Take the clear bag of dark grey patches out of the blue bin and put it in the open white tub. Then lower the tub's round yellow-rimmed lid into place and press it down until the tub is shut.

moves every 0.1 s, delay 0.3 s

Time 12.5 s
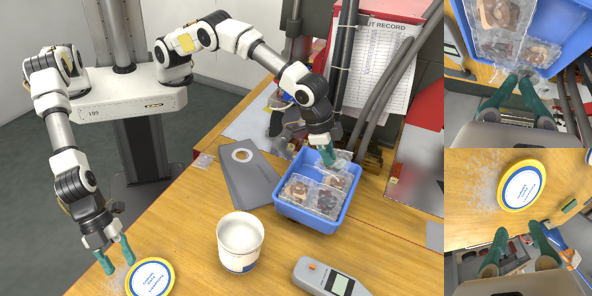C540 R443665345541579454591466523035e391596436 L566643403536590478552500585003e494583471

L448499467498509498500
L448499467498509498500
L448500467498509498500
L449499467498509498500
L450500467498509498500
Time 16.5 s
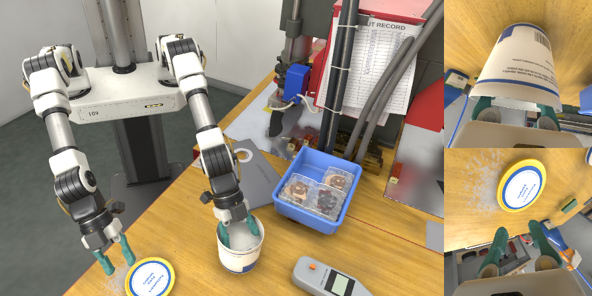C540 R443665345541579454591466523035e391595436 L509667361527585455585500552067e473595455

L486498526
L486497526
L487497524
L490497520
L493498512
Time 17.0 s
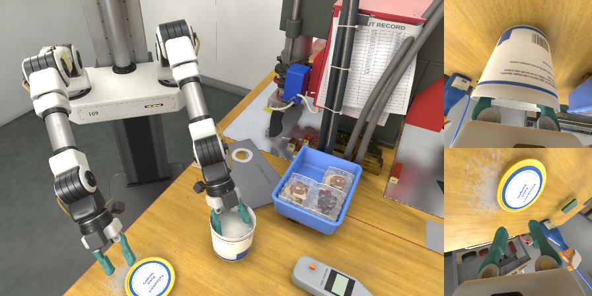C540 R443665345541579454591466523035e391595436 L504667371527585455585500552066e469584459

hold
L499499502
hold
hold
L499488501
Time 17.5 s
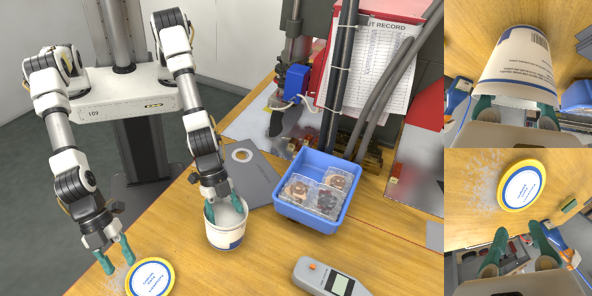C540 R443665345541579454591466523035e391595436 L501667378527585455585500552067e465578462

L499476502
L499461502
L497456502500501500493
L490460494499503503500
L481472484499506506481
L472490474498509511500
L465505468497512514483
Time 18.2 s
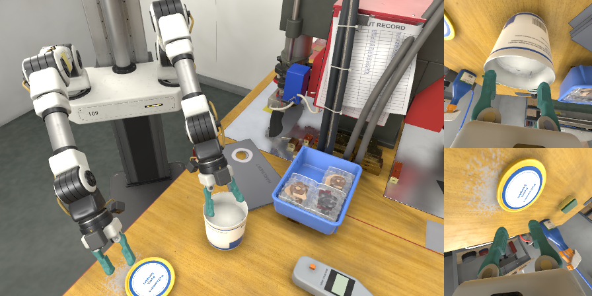C540 R443665345541579454591466523035e391595436 L500655378527585455586500552069e465572467

L461514464496513515500
L460518464496513515497
L463523467497510512500
R500500501 L468528472497508510500
R501505498500499500500 L473534477498506507500
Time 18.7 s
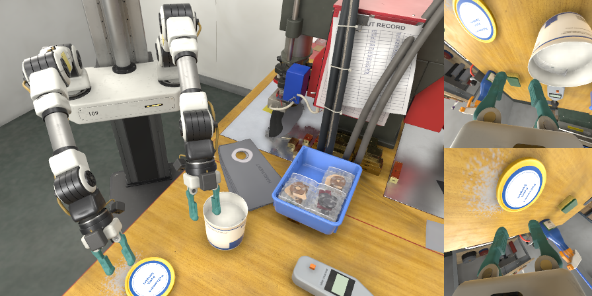C540 R443665345541579454591466523035e391596436 L487651365504586449591517538038e471577464

R502511496 L478535481498504505500
R502513495 L482531485499503503500
R502511496 L487522490499502502500
R500506498500500500500 L493512496
hold
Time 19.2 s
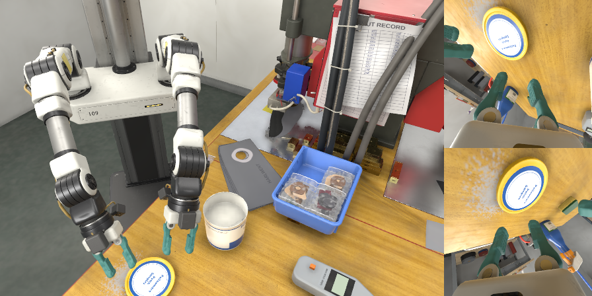C540 R444667344541579454591466523035e392599435 L472665352485584448591532525035e473597454

L499500501
hold
R500499501
hold
hold
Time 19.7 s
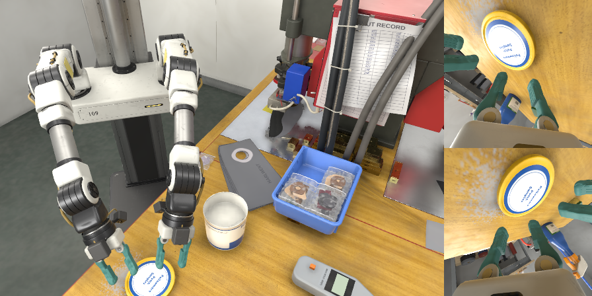C540 R444671342541579455591466523035e392603434 L469671349482583448591534523035e471605452

R499506501 L499506502
R499514501 L499514502
R498519501 L499519501
R499517502 L499517501
R499515502 L499515502
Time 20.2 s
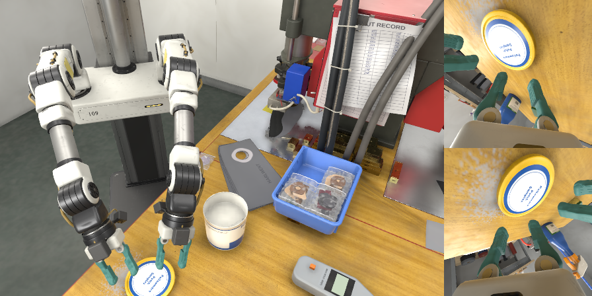C540 R444671342541579455591466523035e392604434 L469672349482583447591534523035e471606451

R500512502 L499512502
R502508502 L497508501
R505502503 L494503500
R506499504 L492499500
R506499503 L493499500
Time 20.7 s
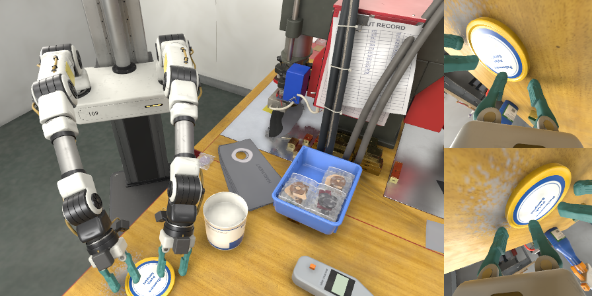C540 R444680342541579455591466523035e393610433 L468680348482583448591534523035e471612451

R504499502 L495499501
hold
hold
hold
R502490503 L497490501
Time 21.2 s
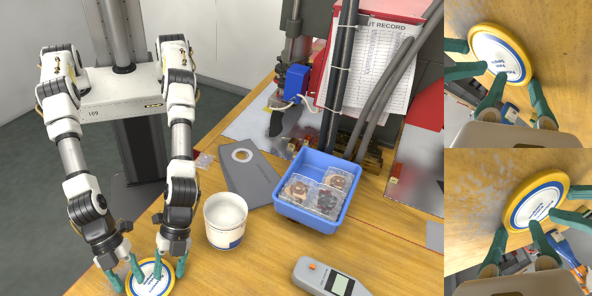C540 R446681343541579454591466523036e394611433 L466681348483583447591534523036e469613450

R503480504 L498480502
R509468509 L504468508
R515463515 L510462514499501501500
R521459519500501500500 L516458518
R524458522 L519459520500501501500
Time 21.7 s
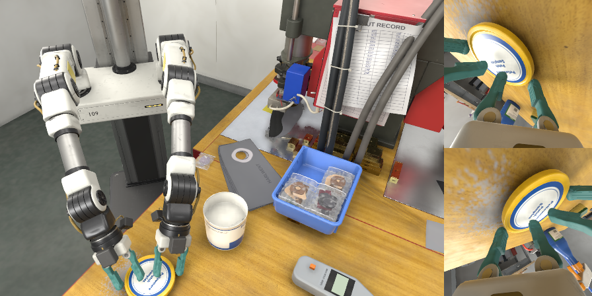C540 R446677343541579454591466523036e394608433 L467677348483583447591533524036e469611450

R526459523 L521459521500502501500
R527460524500501499500 L522460522
R529464526 L524464524
R532468528500501499500 L527469526501502501500
R536476532501501500500 L531477529
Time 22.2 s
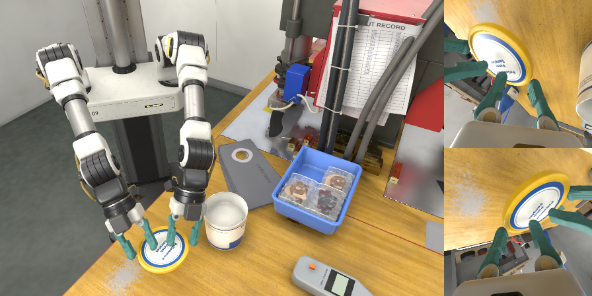C540 R456658352540579454592467522036e398592440 L476658357482583447592534522036e476591458

R538484534501502500500 L533484531500502501500
R539492535 L534492532500502501500
R539496535500501499500 L535496533500503501500
R539499535500501499500 L533499532
R536500533500502499500 L531500530500502500500
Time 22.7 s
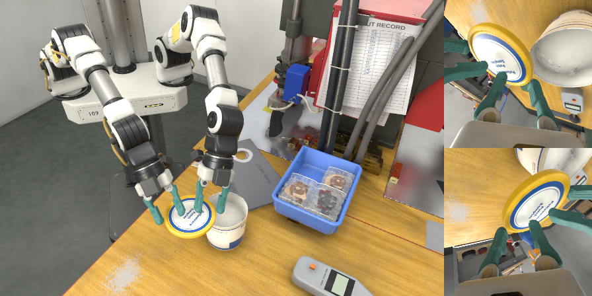C540 R472646365538579453592467519036e406583450 L492646370481583447592534520036e484578469

R528500526 L523500523
R520499519 L515500517501502501500
R510499510 L505499509
R505499505
L497499500
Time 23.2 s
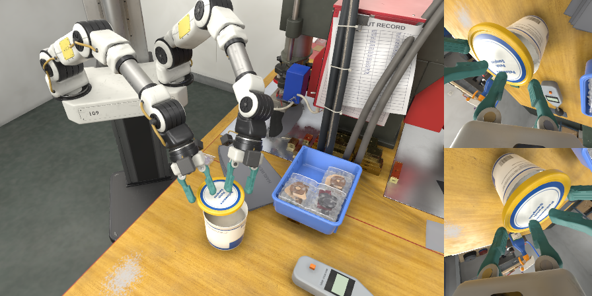C540 R488646379537579452593467517036e416584459 L508646383480583448593534518036e493574478

hold
hold
R502503496 L497504495
R502508491 L497508490
R503511488 L497512487
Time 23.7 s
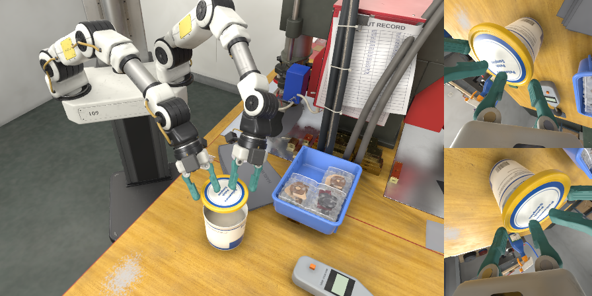C540 R490647380537579452593467517036e417584460 L510647384479583449592534517036e494574479

R503511490 L498511488499500500500
R502509495 L497509493
R501507499 L496507497
R501505501 L496506500
R501506501 L496507500
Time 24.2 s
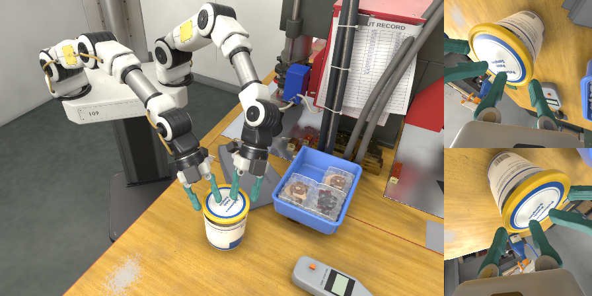C540 R490651376537580452593467517036e418590457 L511651380479583449593534517036e495579476

R501507501 L496508500
R501506501 L496507500
R501505502 L496506500
R501506502 L496507501
R501509502 L496509500
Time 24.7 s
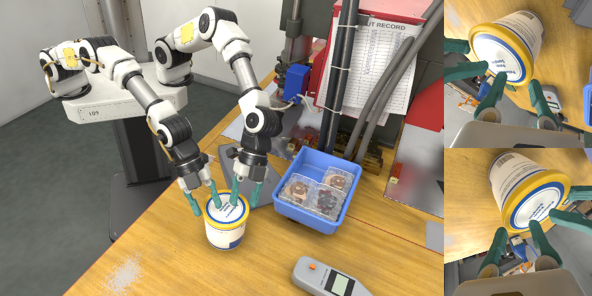C540 R490655375537579452593467517036e419593456 L511655379479583448593534517036e496581474

R502507501 L496508500
R501507502 L496507500500500501497
R501509502 L496509500
R501509502 L496509500
hold
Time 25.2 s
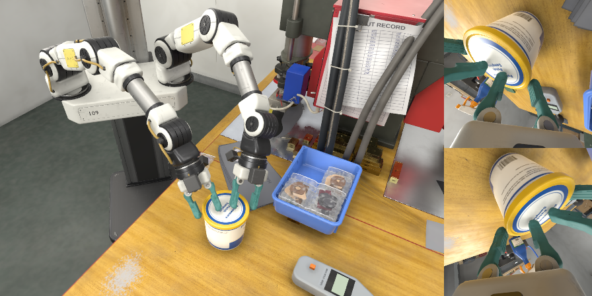C540 R490657375538579452592466517036e419594455 L511657379479583448593534517036e496582474

L496508500502501500500
hold
hold
L497508500501501500496
L497508500501501500508
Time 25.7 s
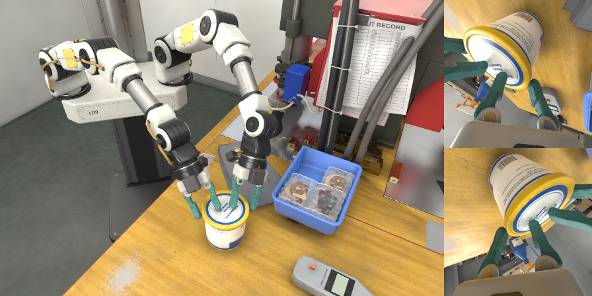C540 R490658375539578451592465517036e419594455 L511658379479582447592535517036e497583474

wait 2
R502505502 L497505500
R502501502 L496501500
R502497502 L496497500
R502494502 L496494500
R501493502 L496493500
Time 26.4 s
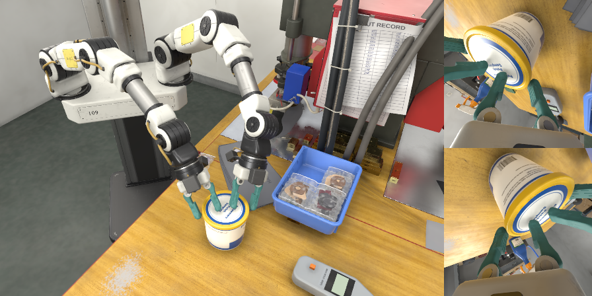C540 R490658375539578452592465517036e419594455 L511658379478582448592535517036e497583474

R501494502499500500497 L496494501500500500490
hold
hold
R501497502500500499500
hold
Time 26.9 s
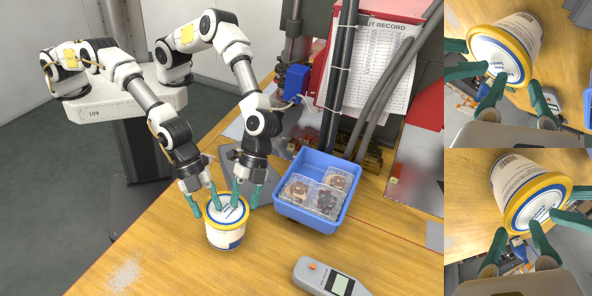C540 R490657375537579452593467517036e419593455 L511656379479583449592534517035e496582474

L494498500499501501508
hold
hold
R498499501500500500500 L499498501500500500500
hold
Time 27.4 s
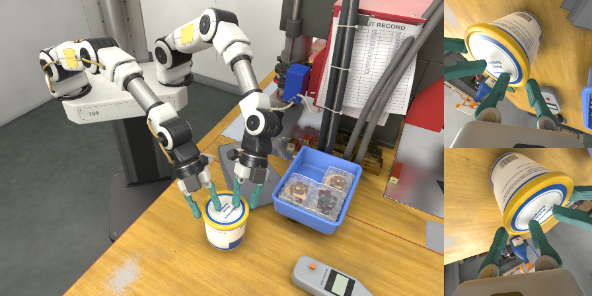C540 R490657375537580452593467517035e419593456 L511656379479583448592534517027e496582474

hold
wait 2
R501497502500500499500 L496499500
R502496502499500498500 L494499500
R502496502
hold
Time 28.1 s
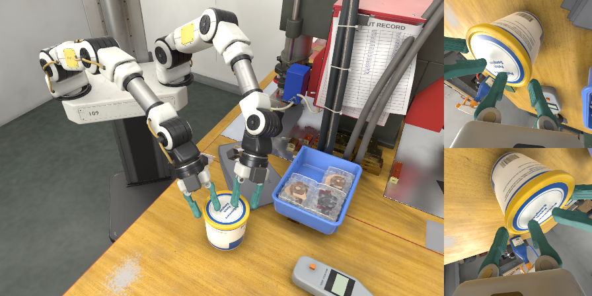C540 R490657375537580452593467517033e419593455 L511656379479583448592534517035e496582474

R501497502500500499500 L496499500
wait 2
R494494502500500499513 L502496502499501500512
R487489503500500499526 L508491506499501500524
R481478509 L512479514
R481469516500500500538 L510469522500500501537
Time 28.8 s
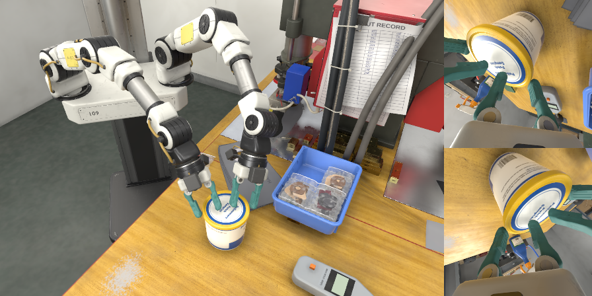C540 R490656375538579451593466516034e419593456 L511656379480583448593533518036e496582474

R481462522 L508461527
R482462523 L507461527
R484468518 L506468523
R488477513 L504477516
R493487507 L502487509
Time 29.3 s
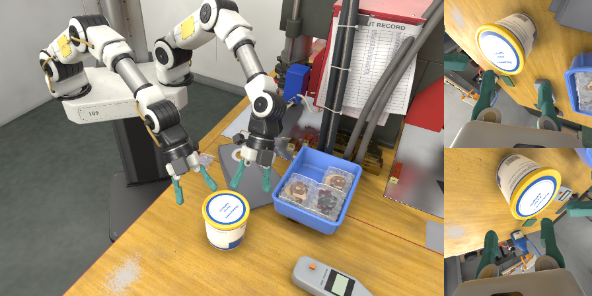C540 R483646380538578451592465517071e414579461 L515646386479583448592534517072e496575481

hold
hold
hold
hold
hold
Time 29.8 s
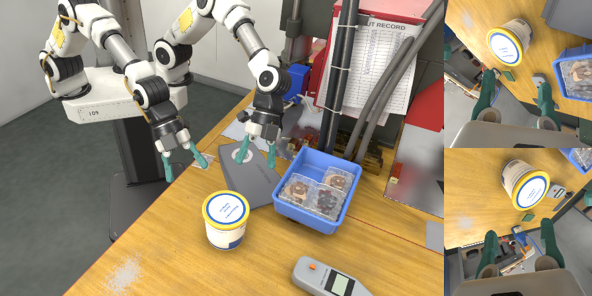C540 R479636386538579451592465516071e409570467 L518636393479583448592534517072e494569487

hold
hold
hold
hold
hold
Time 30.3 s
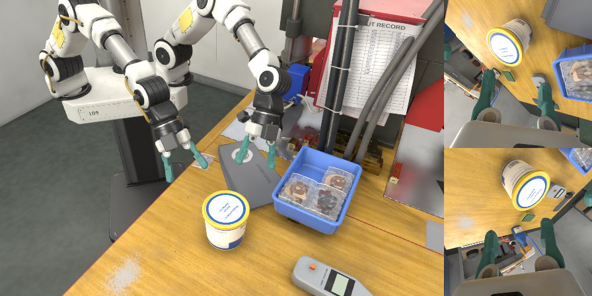C540 R479636386538579452592466516071e409570467 L518636393479583448592534517072e494569487

hold
hold
hold
hold
hold
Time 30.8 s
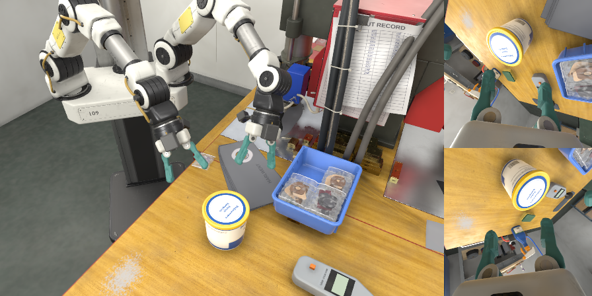C540 R479636386538579452592466516071e409570467 L518636393479583448592534517072e494569487

done
